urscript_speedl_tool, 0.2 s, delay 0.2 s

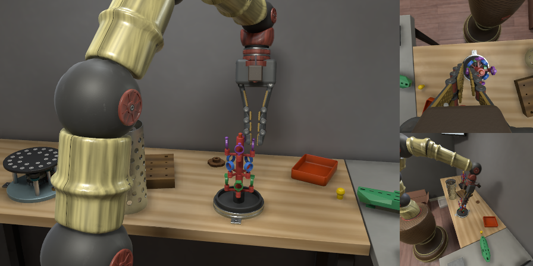R 127 418 995, -2 95 -31, -99 3 16, 13. Base. Camera 606, 0 38 92, 100 0 0

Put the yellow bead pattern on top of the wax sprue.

speedl(in_tool([-0.036, -0.095, -0.021, 0.11, -0.14, -0.38]), a=5)
rq_move(230)
set_base([0.000, 0.000, 0.00])
